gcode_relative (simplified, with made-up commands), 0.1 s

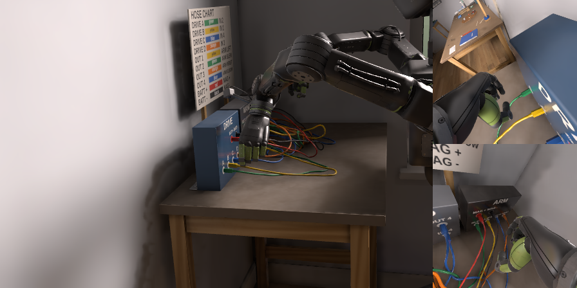R 471 -357 163, 15 10 -98, 58 -81 0, 26, tips 17 18 107, 17 75 108, 6 44 74, -10 40 66, -21 39 59. L 526 145 70, 18 -12 -98, 2 -99 12, 9, tips 17 -30 106, 18 -64 108, 6 -43 74, -10 -40 66, -21 -39 59. Base. Camera 137 1486 504, 32 -91 -26, -95 -31 -7

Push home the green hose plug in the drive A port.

T1 G91 G1 X0.0 Y0.0 Z0.0 A0.0 B0.0 C0.0 S26.2
T2 G91 G1 X12.2 Y0.1 Z-4.0 A-1.2 B0.0 C0.5 S8.8
